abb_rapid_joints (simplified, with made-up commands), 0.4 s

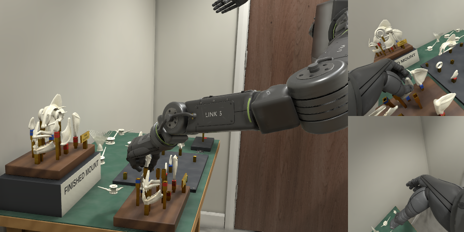R joints 43 132 -26 128 91 -37 119, 427 -404 497, 72 45 -53, 47 -88 -11, 81, tips 13 -10 103, 18 89 104, 3 90 105, -11 90 102, -24 88 86. L joints 47 66 -69 102 60 -28 44, 534 246 87, 5 -40 -92, -99 10 -10, 10, tips 13 -27 105, 21 -50 105, 5 -51 106, -8 -35 50, -18 -34 46. Torso joints 766. Base. Camera 306 1133 424, 17 -96 -22, -98 -19 3
T_ROB_R: MoveAbsJ [42.5,131.7,-25.7,128.3,90.8,-36.8,118.8], v10, fine, tool0;
T_ROB_R: g_MoveTo 80.6;
T_ROB_R: Set_thumb [12.5,-10.4,103.3];
T_ROB_R: Set_index [17.8,89.0,104.3];
T_ROB_R: Set_middle [3.3,89.6,105.3];
T_ROB_R: Set_ring [-10.6,89.9,102.2];
T_ROB_R: Set_little [-23.6,87.9,85.8];
T_ROB_L: MoveAbsJ [46.9,65.7,-69.3,102.3,59.7,-27.7,43.7], v10, fine, tool0;
T_ROB_L: g_MoveTo 10.4;
T_ROB_L: Set_thumb [13.4,-27.5,104.7];
T_ROB_L: Set_index [20.5,-50.3,105.3];
T_ROB_L: Set_middle [5.5,-50.7,105.6];
T_ROB_L: Set_ring [-8.5,-34.9,50.1];
T_ROB_L: Set_little [-17.8,-33.7,45.7];
Set_torso [765.9];
Set_base [0.0,0.0,0.0];

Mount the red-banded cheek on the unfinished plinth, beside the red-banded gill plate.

T_ROB_L: MoveAbsJ [47.2,66.0,-69.1,102.8,59.9,-28.2,43.8], v10, fine, tool0;
T_ROB_L: g_MoveTo 13.4;
T_ROB_L: Set_thumb [12.4,-26.1,104.7];
T_ROB_L: Set_index [20.5,-52.3,105.3];
T_ROB_L: Set_middle [5.5,-53.1,105.6];
T_ROB_L: Set_ring [-8.4,-34.9,54.3];
T_ROB_L: Set_little [-18.0,-32.0,48.9];
